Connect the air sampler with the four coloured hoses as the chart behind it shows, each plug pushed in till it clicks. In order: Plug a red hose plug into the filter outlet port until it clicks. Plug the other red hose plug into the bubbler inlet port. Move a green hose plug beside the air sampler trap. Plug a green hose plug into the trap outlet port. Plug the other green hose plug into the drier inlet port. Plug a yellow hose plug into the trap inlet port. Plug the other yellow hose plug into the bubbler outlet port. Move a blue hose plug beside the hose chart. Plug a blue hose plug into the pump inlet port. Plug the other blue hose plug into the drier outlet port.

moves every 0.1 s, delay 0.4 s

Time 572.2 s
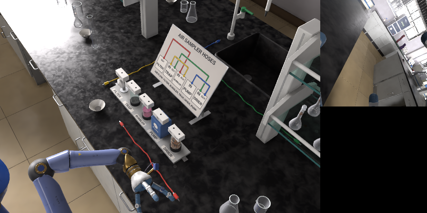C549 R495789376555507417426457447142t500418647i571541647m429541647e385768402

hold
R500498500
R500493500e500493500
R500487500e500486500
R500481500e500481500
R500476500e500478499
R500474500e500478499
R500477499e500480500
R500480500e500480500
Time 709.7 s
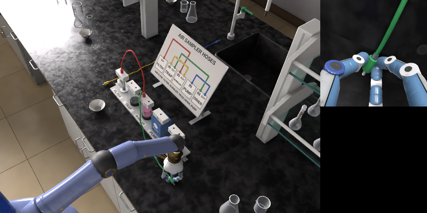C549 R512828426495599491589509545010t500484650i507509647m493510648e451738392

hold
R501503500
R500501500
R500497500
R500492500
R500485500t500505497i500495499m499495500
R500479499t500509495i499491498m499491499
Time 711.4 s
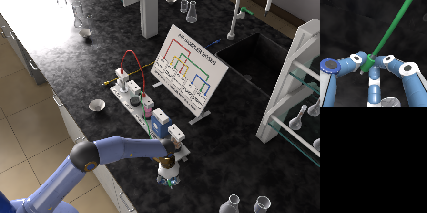C549 R510812413511599500593490534009t500481648i507506646m493506648e439709381

R491483466506508489500
R490484467506509489500
R490484466506509489500
R491483466506508490500
R492485470505507491500
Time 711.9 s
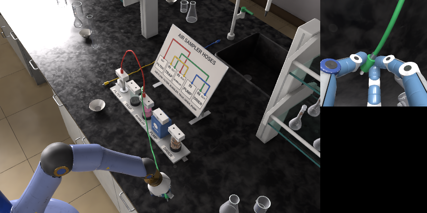C549 R505802394533594510593466516009t500481648i507506646m493506647e425692368

R494488476504506492500
R497493485503504495500
hold
hold
R500500500500500500500
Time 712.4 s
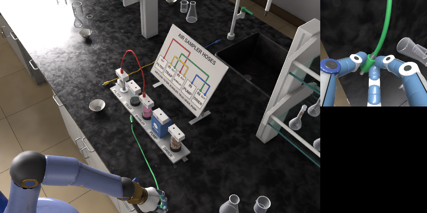C549 R501793376553584513585447498009t500481648i507506646m493506647e411683355

hold
hold
hold
hold
hold
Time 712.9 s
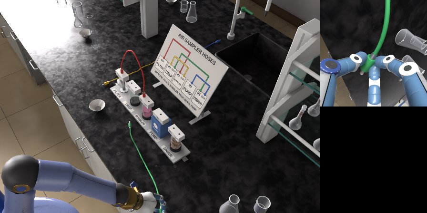C549 R500791373557581513582443493009t500481648i507506646m493506647e409682352

hold
hold
hold
hold
hold
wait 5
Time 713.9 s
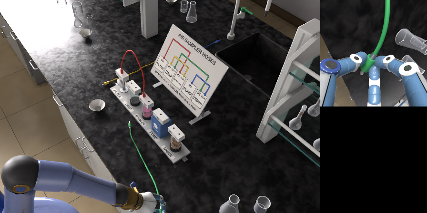C549 R500791372557581513582443493009t500481648i507506646m493506647e409682352

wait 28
R500489502502501499500
R500476504505503498500
R499463506507505498500
R500453508509506498500
R500448509510507497500
R500447509510507497500
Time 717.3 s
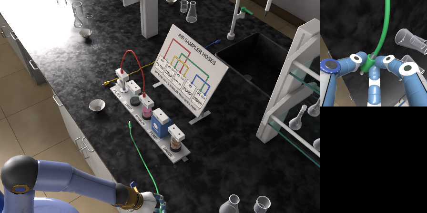C549 R500790373558581514582443492009t500481648i507506646m493506647e408681351

R500447509510507497500
R500447509510507497500
R499447509510508497500
R499447510510508497500e482500491
R499449512512508499500
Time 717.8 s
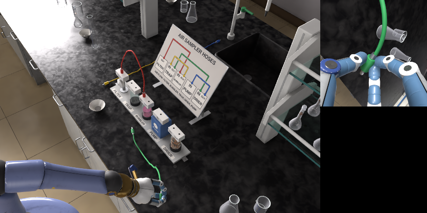C549 R500767376563576519577442476009t500481648i507506646m493506647e392678346

R498451514514508500500
R496453516515509501500
R495456518516510503500
R495459519517510504500
R494462520517510505500
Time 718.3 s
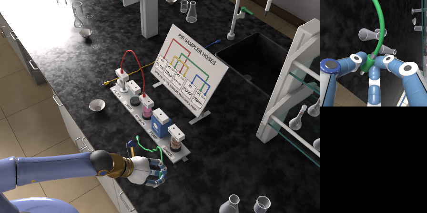C549 R500735383570568524569446452009t500481648i507506646m493506647e380678342

R493465520517510506500
R493469521517510506500
R492476523518509507500
R489482526518507507500
R487494529517505507500
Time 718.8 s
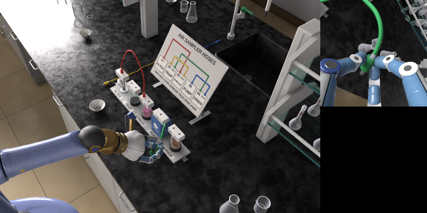C549 R497712393571564530560469426009t500481648i507506646m493506647e378678342

R486504532516503507500
R486513531514501506500
R485519529512499506500
R485521528511499505500
R486522527510499505500
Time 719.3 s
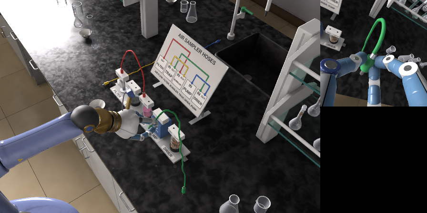C549 R492700405568563538550499413009t500481648i507506647m493506647e379678344

R488519523509499505500
R491514518507499504500
R495508510504499502500
hold
hold
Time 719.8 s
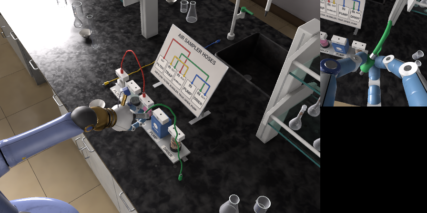C549 R483710423561559553547527416009t500481648i507506647m493506647e378678344

hold
hold
hold
hold
hold
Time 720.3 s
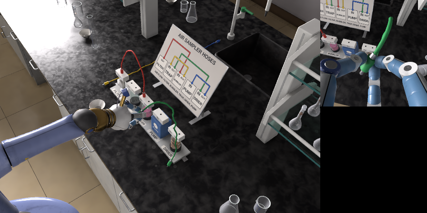C549 R481714428558558557546535418009t500481648i507506647m493506647e379678344

hold
hold
hold
hold
hold
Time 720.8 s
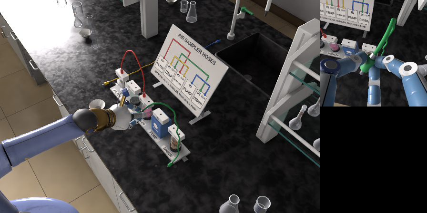C549 R481714428558558557546535418009t500481648i507506647m493506647e379678344

hold
hold
hold
hold
hold
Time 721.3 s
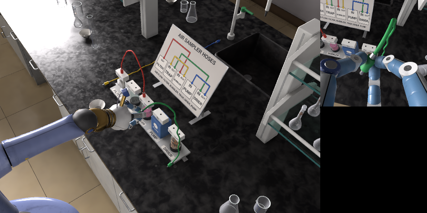C549 R481714428558558557546535418009t500481648i507506647m493506647e379678344

hold
B499502500
B496506500
B493511500
B491516500
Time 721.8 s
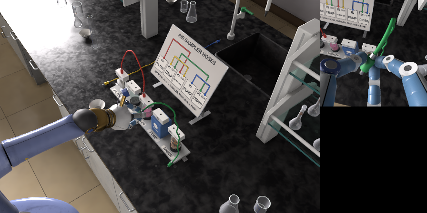C549 R481714428558558557546535418009t500481648i507506647m493506647e379678344

B489520500
B487524500
B484527500
B482530500
B481533500
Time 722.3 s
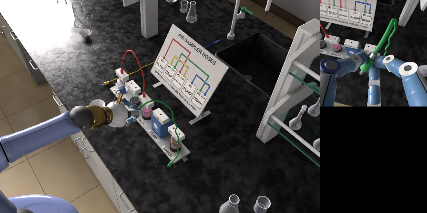C549 R477714432558558558546535418009t500481648i507506647m493506647e375678348

B480535500
B479536500
B479537500
B479537500
R500500500 B478537500
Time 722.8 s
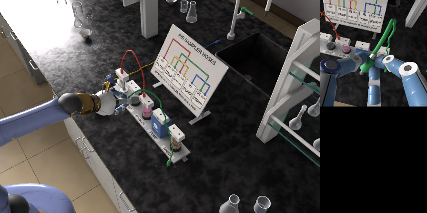C549 R466714446558558557546535418009t500481648i507506647m493506647e364678361

B479535500
B481533500
B482531500
B484529500
B486525500
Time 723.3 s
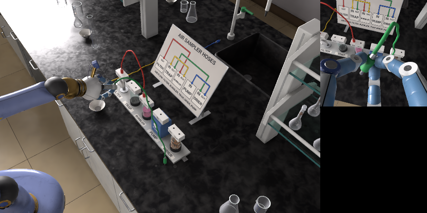C549 R451714464558558557546535418009t500481648i507506647m493506647e349678379

B488521500
B490517500
B492512500
B495508500
hold
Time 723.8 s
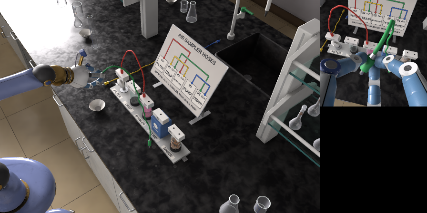C549 R439714478558558557546535418009t500481648i507506647m493506647e337678394

hold
hold
hold
hold
hold
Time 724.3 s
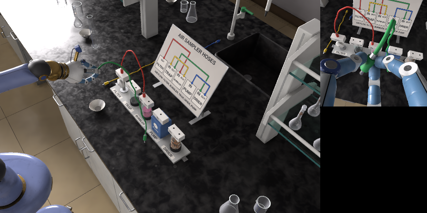C549 R435714483558557557546535418009t500481648i507506647m493506647e333678399

hold
hold
hold
R500509497502503501500
R500521495504506503500
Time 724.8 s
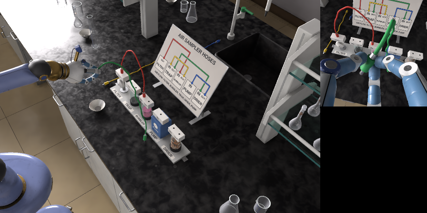C549 R435714483558558557546535418009t500481648i507506647m493506647e333678399

R500532493506508505500
R500541491507511506500
R500547490508512506500
R500549494509511505500
R502550502508508501500
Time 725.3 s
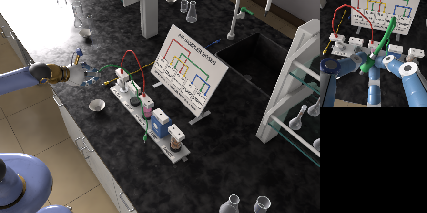C549 R435717482559557557543537418009t500481648i507506647m493506647e332678399

R503549511506505496500
R504544522503500489500
R504538532501495484500
R504534539500492481500
R504530542499492480500e542516549
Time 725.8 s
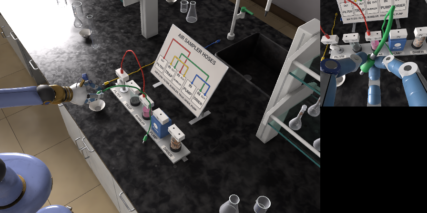C549 R436744479565554553522554419009t500481648i507506647m493506647e336678400

R507527544497495480500
R510525545496499480500
R514521544494505481500
R516516543492510483500
R517510540492515487500
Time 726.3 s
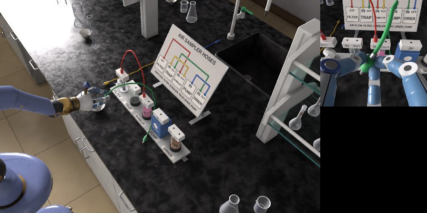C549 R439764496573533559542546422009t500481648i507506647m493506647e357682418

R517506535493518490500
R517504533493519491500
R517503532493520491500
R517503532493520492500
R518505532493519493500
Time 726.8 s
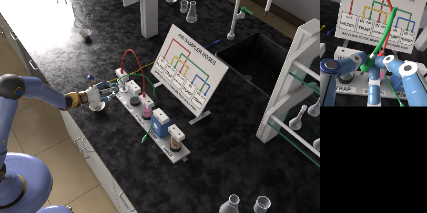C549 R447774519587516546542522412009t500481648i507506646m493506647e368698447

R523510526494515494500
R527515519496511495500
R526515510498506497500
R520512503
R511505501
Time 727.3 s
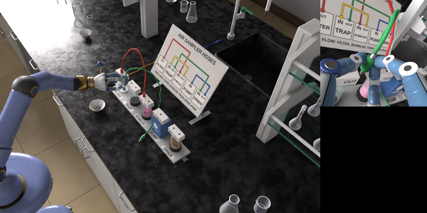C549 R457776534599506510509504401009t500481648i507506646m493506647e368723469

R504501501
hold
hold
R501499500500499500500
hold
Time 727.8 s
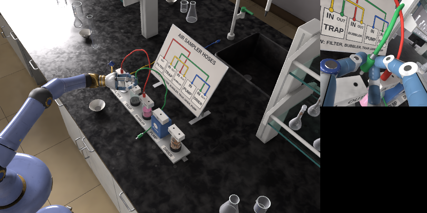C549 R468783539600502498498500400009t500481648i507506646m493506647e374744475

R498502500500500502500
R494508499500500506500
R494511499500500507500
R499509498500500505500
R502507498
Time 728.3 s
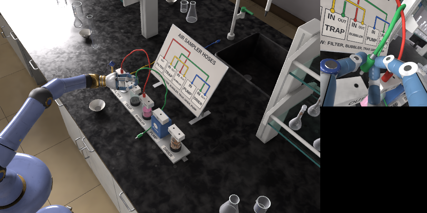C549 R468783539600502499499500400009t500481648i507506646m493506647e374744474

R503505499499500501500
R503503500498500502500
R502503500498500504500
R502504500498500504500
R501504501497500503500
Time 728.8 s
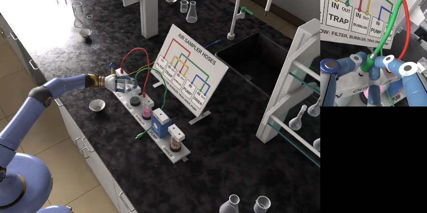C549 R467787538599510499499500400009t500481648i507506646m493506647e374742474

R500505501498500500500
R499506500499500497500
R499505500500500497500
R500504500500500498500
R501503500
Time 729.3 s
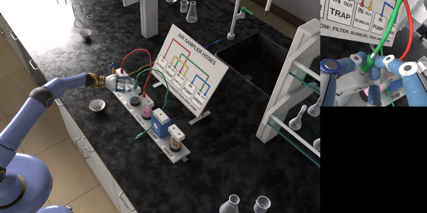C549 R467789538599515499499497400009t500481648i507506647m493506647e375742473

hold
Rt500508498i500498500m500498500
Rt500504499i499496500m500496499
Rt500485498i499494500m500494499
Rt500489496i498490498m499490498
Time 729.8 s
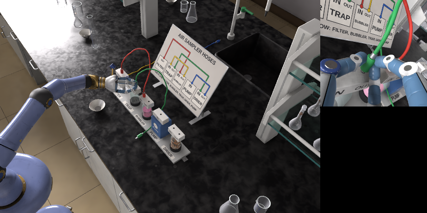C549 R467790539599511499499496400009t500481648i507506647m493506647e375744474

Rt500489495i497489497m499489497
Rt500493499i496490495m497489498
Rt500497502i495492494m496490498
Rt500500503i494494494m494492500
hold
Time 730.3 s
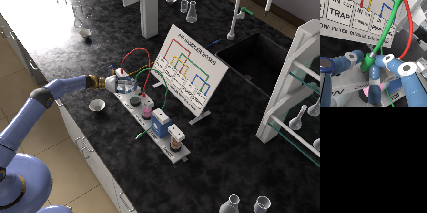C549 R467790538599511498499496400014t500471647i508504648m495505646e375744474

hold
hold
R501499503498499500500
R501496502497499499500
R501495501496499498500
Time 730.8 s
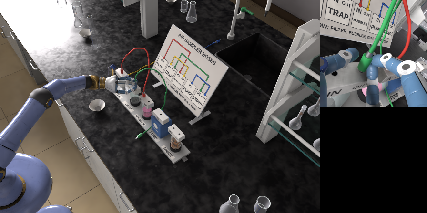C549 R467790538599511498499496400015t500467647i507501645m494502645e375744474

R500496501495499498500
R500495502495499498500i505507505m506506500
R500495502495499498500i507511507m511511499
R500494501495500498500i509514507m514511498
R500494499495500498500t500501500i504505502m509506498
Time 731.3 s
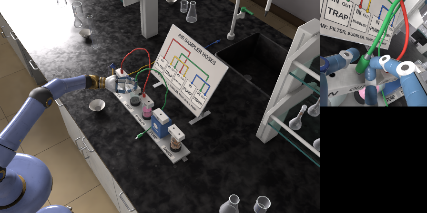C549 R467788537599510499500490400016t500467647i504499643m489500647e375743474

R500495499495499498500t500503500i498497498m500497499
R500496500495499498500i495493497m495493500
R500496502496500499500t500503499
R500497505i496497498m497497500
R500499504499500500500
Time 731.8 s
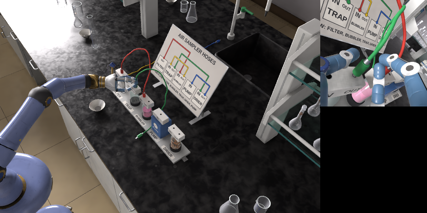C549 R467786538600507499500481402024t500468647i512511650m499511646e374742474

Rm499499500
hold
hold
Rt500504500
Rt500515500
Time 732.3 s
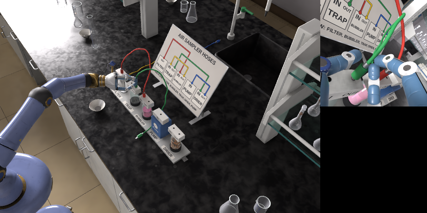C549 R468784539600505499500475403015t500471646i508505648m493505646e374743474

hold
hold
Rt500505500
Rt500507499
Rt500509498m501499500
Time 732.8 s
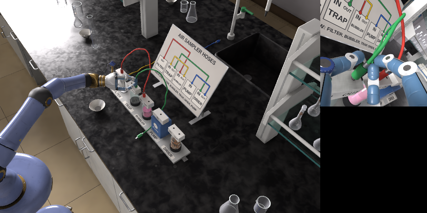C549 R468784539600505499500475403009t500480647i508505647m493504647e374743474

Rt500511496m501498499
Rt500510495m502496499
Rt500510494m502495498
hold
hold
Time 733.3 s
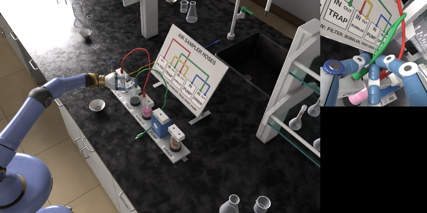C549 R468784539600505499500475403007t500486648i508507648m493505647e374743474

R500501500
R499502500
R499505500
R500507500
R500509500
R500510500t500498500m499495499
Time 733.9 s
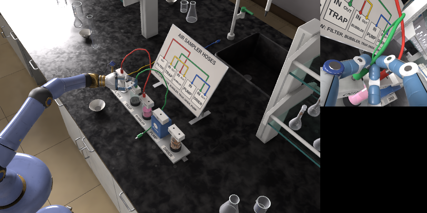C549 R468784539600505499500476403006t500487647i508508648m493506647e374744474

R500511500t500496501m498492499
R500512500t500495501m496489499
R500511500m493489500
R499510500t500501500m489489501
Rt500504500m486489502
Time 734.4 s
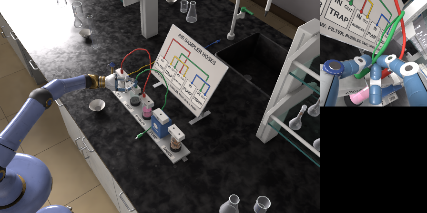C549 R467786539600504499500476403006t500488646i509509648m495507647e374745475

hold
hold
hold
Rt500505497m494500502
R500508501t500507496m491500502
